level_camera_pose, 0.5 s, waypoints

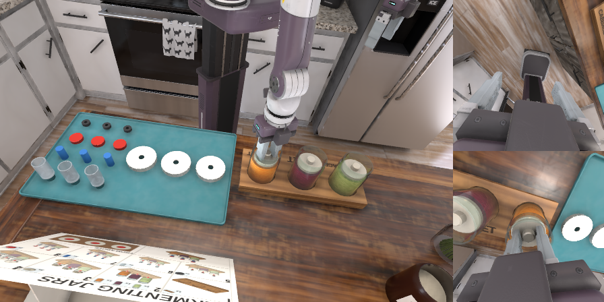R 150 521 443, 0 100 -1, -94 0 -34, 29. L 493 341 766, 0 100 0, -77 0 -63, 94. Base. Camera 641, 6 76 64, 100 -8 0
R538630361500600499406500466029 L623585441500600500423500437094 B500500500

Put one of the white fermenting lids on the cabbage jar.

R537624361500600499406500466069
